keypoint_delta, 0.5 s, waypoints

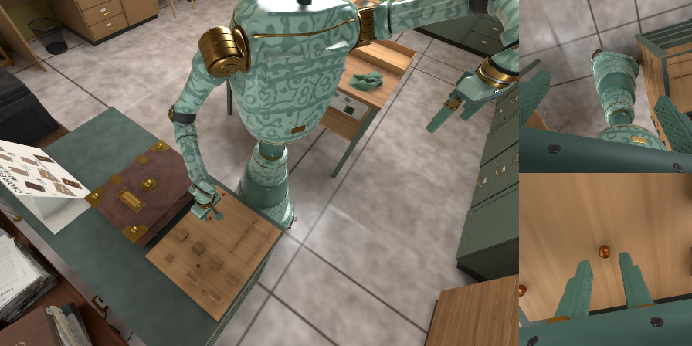R -126 961 412, 0 100 -1, -59 0 -81, 29. L 502 409 443, 0 100 -1, -91 0 -42, 110. Base. Camera 1008, 7 84 54, 100 -8 0

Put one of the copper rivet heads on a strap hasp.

R505525496483500481514500525 L500500499500501501500500502 B500500500
